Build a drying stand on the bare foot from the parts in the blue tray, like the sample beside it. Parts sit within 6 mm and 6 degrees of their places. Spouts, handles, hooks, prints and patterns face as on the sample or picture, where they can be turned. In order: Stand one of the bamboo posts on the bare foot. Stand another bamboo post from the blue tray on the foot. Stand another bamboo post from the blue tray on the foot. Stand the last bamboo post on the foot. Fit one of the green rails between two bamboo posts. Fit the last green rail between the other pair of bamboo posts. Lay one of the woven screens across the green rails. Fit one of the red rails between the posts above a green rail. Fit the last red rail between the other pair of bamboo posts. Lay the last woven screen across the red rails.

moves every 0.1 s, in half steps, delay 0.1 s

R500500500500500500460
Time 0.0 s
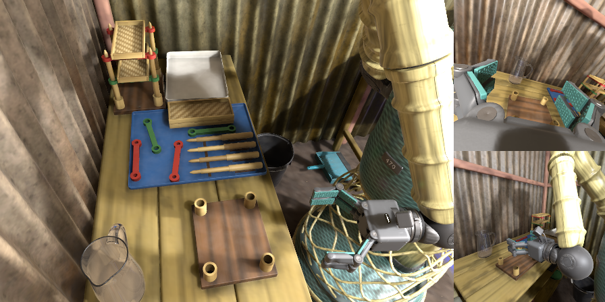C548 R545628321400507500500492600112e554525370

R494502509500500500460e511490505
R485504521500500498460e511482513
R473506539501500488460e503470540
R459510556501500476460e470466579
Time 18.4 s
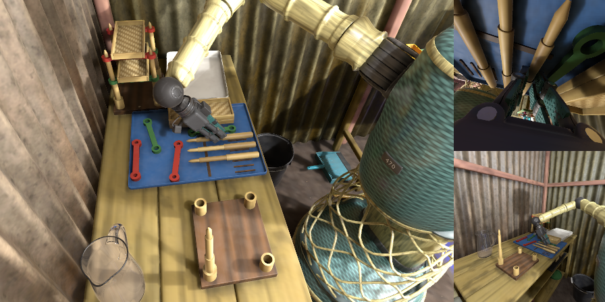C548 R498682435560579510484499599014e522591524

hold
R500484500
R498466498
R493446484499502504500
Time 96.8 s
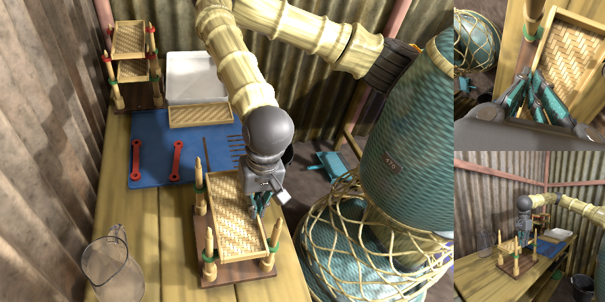C548 R521649346501600499402500483006e494582462

hold
R500494500
hold
hold
R500506502
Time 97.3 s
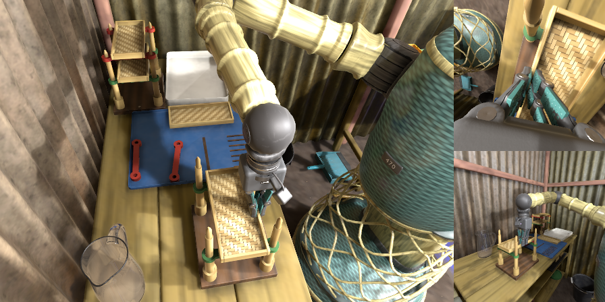C548 R521647345501600501401501483006e494581462

R500514502498500500500
R500518502
R500516500
hold
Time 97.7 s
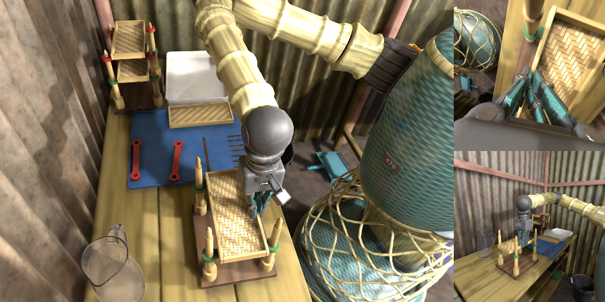C548 R521649346501600500401501483006e494582463

hold
R502508500
hold
R502506500
R502498500
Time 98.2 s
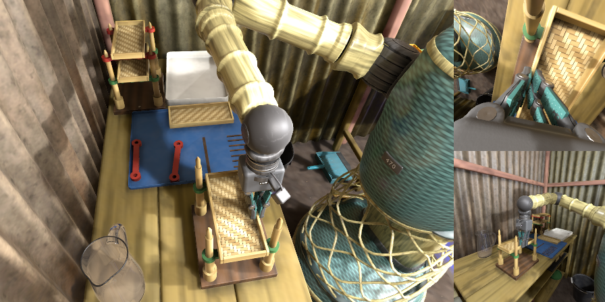C548 R521650346501600497401500483006e494583464

R502490500
R502484498
R500484498
R500490500
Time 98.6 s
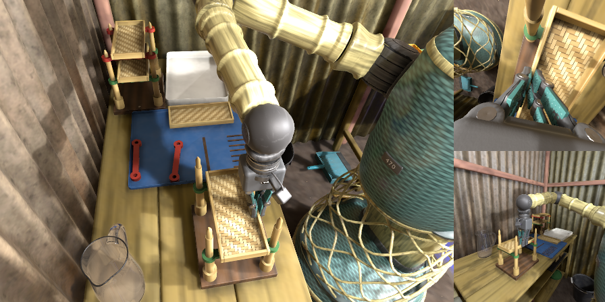C548 R521648346501600500401501483006e494581463

R500494500
hold
hold
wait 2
R499508504
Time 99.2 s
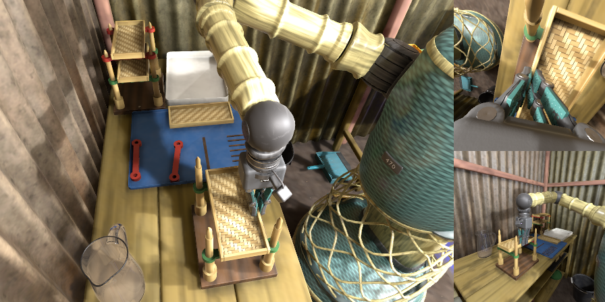C548 R521647346501600500401501483006e494580463

R501518506502500500500
R501522506e496516501
R500518502
R500510502
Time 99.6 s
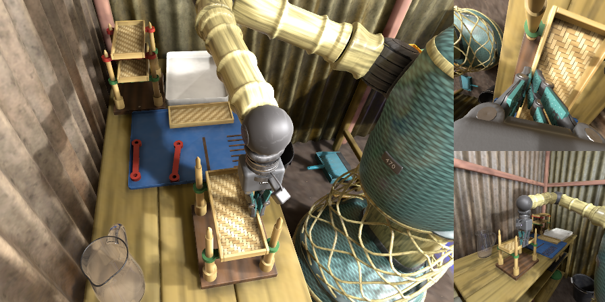C548 R521650347501600501401501483006e494582463

hold
hold
hold
R500502498500500500512
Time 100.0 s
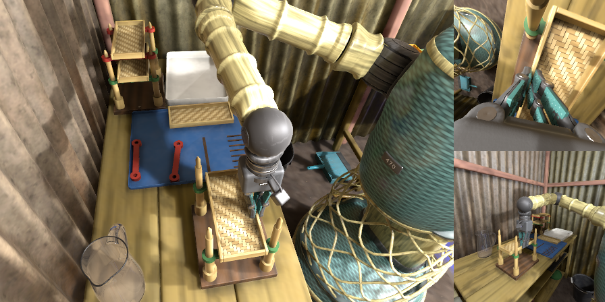C548 R521651347501600500401501483006e494583464

hold
hold
hold
hold
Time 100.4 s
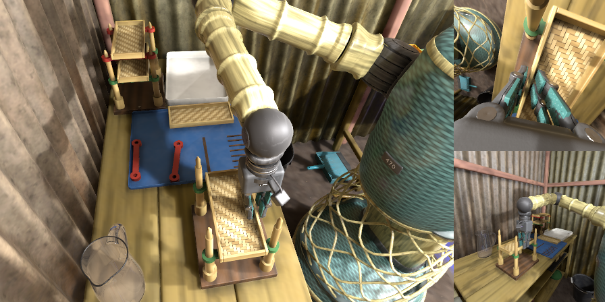C548 R521651347500600500401501483018e494583463

hold
R500484500
R500466502
R497442505
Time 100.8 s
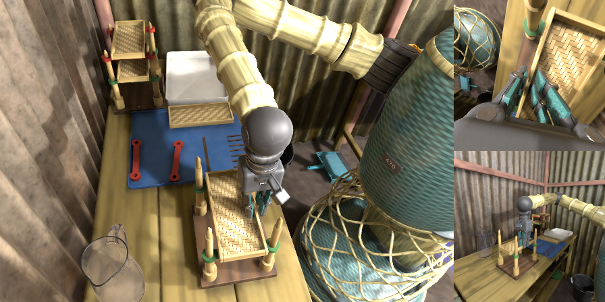C548 R521649347501600500401501483018e494582463

R491424512498500500511
R479414528492502498500e519482551
R466414543486504499500
R454428559482504498500
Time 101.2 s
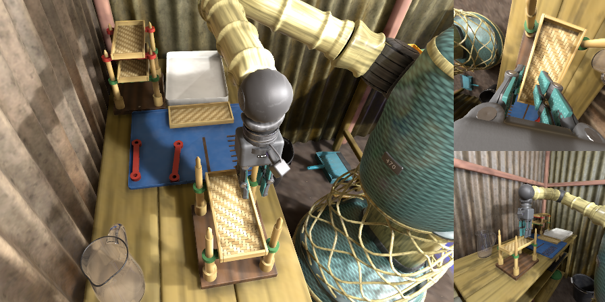C548 R518633351501600496401500484029e497577470

R447444570478504497500
R442464577476506499500
R436482584476506499500
R436502584476504499500e549566618
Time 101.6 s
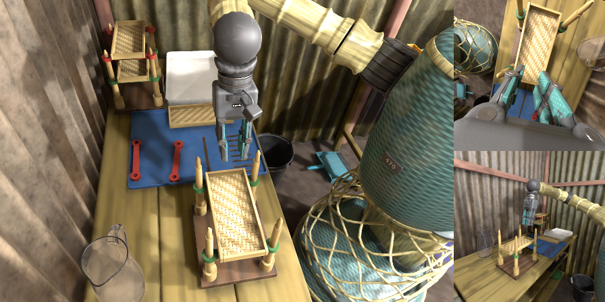C548 R507622364502598482401500487029e505581494

R438518582476506499500
R439536579476506499500
R442546575476506499500
R445556572476506499500
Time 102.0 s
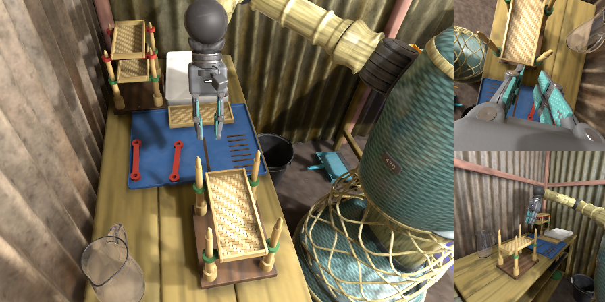C548 R492627384503592461400499491029e517595519

R447562570476506499500
R450564567476506499500
R453566563476504499500
R453570561476504499500
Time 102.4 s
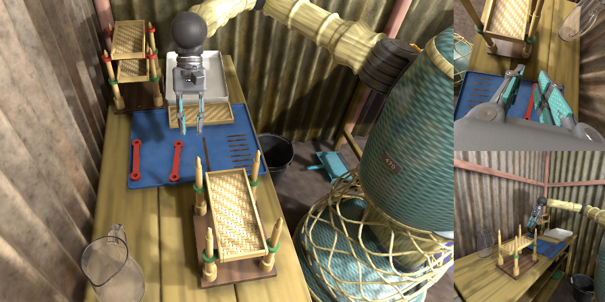C548 R482639397502585447400499495029e531607536

R451574561478506499500
R455578555482504500500
R460580548485504501500
R471578526
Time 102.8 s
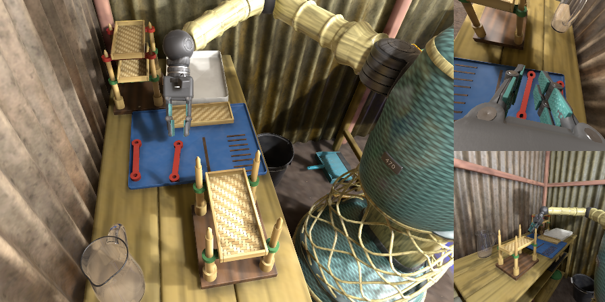C548 R470657412501574432400500498029e542614545

R484570507
R493550494500500500500
R500530492
R501512494
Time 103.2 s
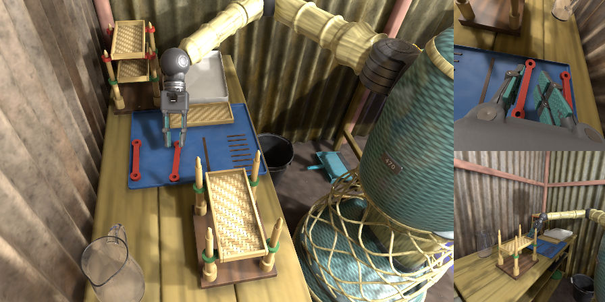C548 R467670413501572431400500499029e543617546

hold
hold
R502498498
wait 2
R502510492
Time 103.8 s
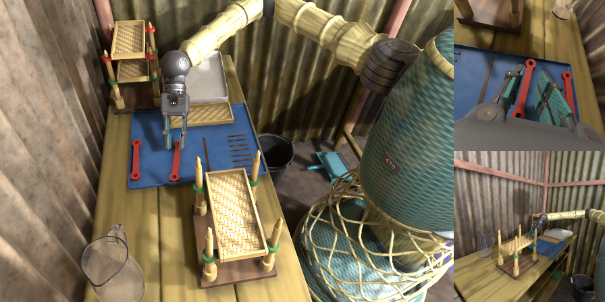C548 R467671413501572431400500499029e543617545

R501524486
R500538482
R500542482e486514489
R501534486
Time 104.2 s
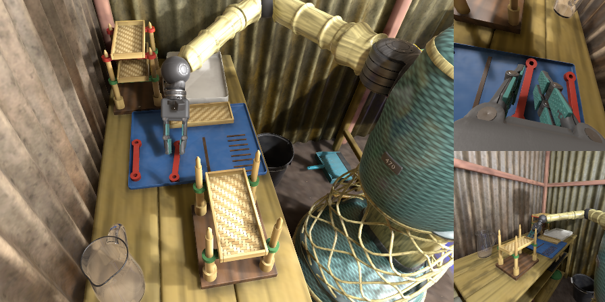C548 R467676411501572431400500499029e540617544

R502520490
R501508494
R500504498
hold
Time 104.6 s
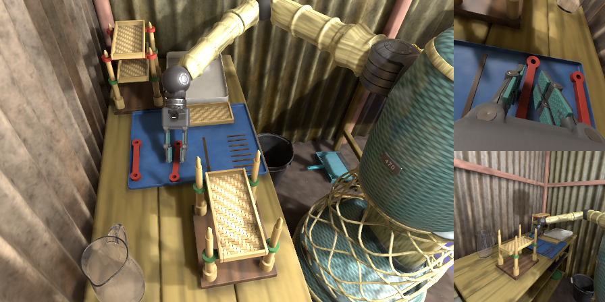C548 R467682408501572431400500499029e539619543

hold
R500498498500500500471
hold
hold
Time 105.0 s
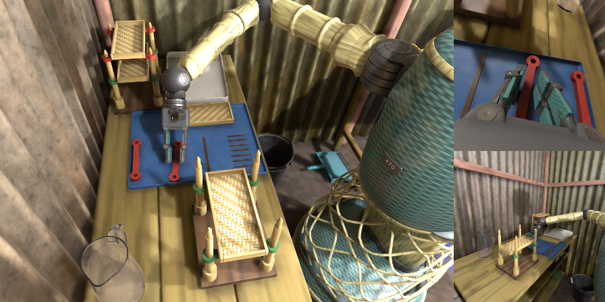C548 R467682408501572431400500499026e539619543

hold
hold
hold
R502484500
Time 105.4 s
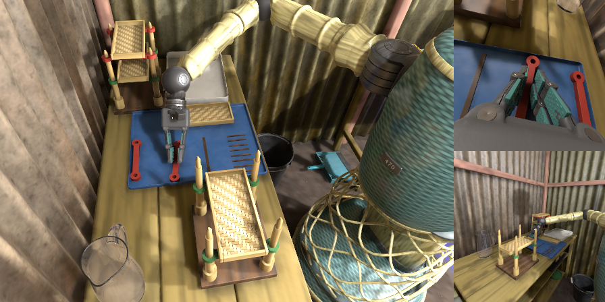C548 R467682408501572431400500499016e538619543

R502464498
R504436493500502500500
R510418484500506500500
R517408469500514500500
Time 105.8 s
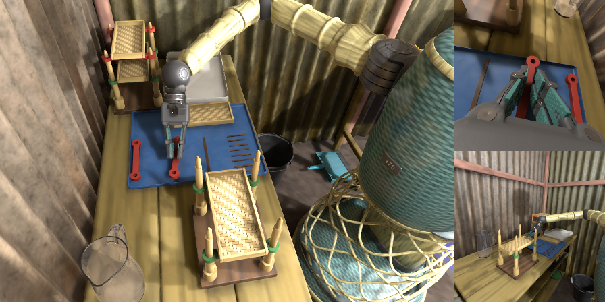C548 R467677408501572431400500499016e539618543

R525406454500522500500
R528410447500530500500
R528414447500536500500
R528418449500538500500e481484485
